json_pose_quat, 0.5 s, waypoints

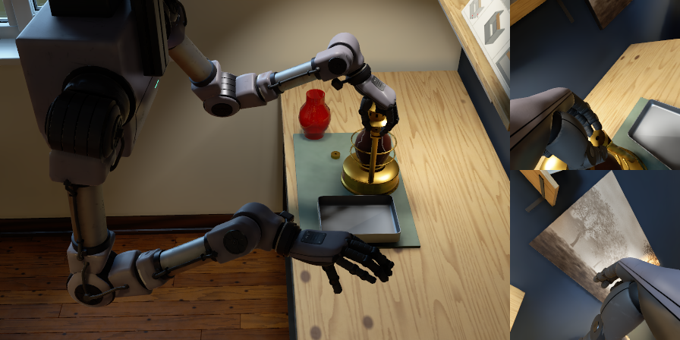R 505 -220 301, 65 -25 -72, 72 -12 69, 96, tips 15 -12 123, 26 105 124, 5 106 125, -16 106 122, -40 102 103. L 552 361 232, -1 -1 -100, -97 26 1, 21, tips 15 -29 124, 22 -65 125, 5 -64 125, -11 -40 62, -27 -37 57. Base. Camera 430 -1086 1230, -10 78 -62, 99 11 -2
{"right": {"position": [0.505, -0.220, 0.301], "rotation": [0.324, 0.725, 0.578, 0.188], "gripper": 0.096, "thumb": [0.015, -0.012, 0.123], "index": [0.026, 0.105, 0.124], "middle": [0.005, 0.106, 0.125], "ring": [-0.016, 0.106, 0.122], "little": [-0.040, 0.102, 0.103]}, "left": {"position": [0.552, 0.361, 0.232], "rotation": [0.006, 0.609, -0.793, 0.001], "gripper": 0.021, "thumb": [0.015, -0.029, 0.124], "index": [0.022, -0.065, 0.125], "middle": [0.005, -0.064, 0.125], "ring": [-0.011, -0.040, 0.062], "little": [-0.027, -0.037, 0.057]}, "base": [0.000, 0.000, 0.000]}

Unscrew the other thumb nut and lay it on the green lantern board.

{"right": {"position": [0.505, -0.221, 0.301]}, "left": {"position": [0.553, 0.360, 0.232], "rotation": [0.000, 0.732, -0.681, 0.000], "gripper": 0.023, "thumb": [0.014, -0.027, 0.124], "index": [0.022, -0.066, 0.125], "middle": [0.005, -0.065, 0.125]}}
